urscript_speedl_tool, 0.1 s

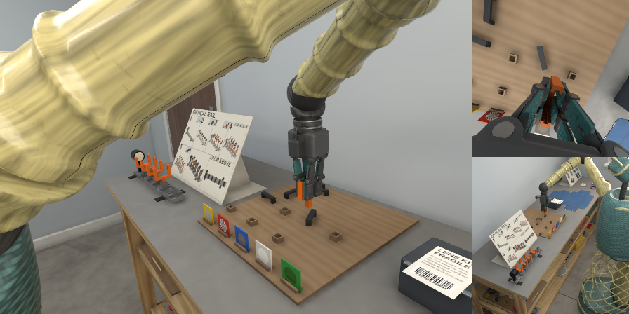R 152 297 650, 0 100 -1, 57 -1 -82, 13. Base. Camera 1284, -2 30 95, 100 8 0

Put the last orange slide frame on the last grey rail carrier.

speedl(in_tool([-0.087, -0.228, -0.009, 0.00, 0.00, 0.00]), a=5)
rq_move(255)
set_base([0.000, 0.000, 0.00])
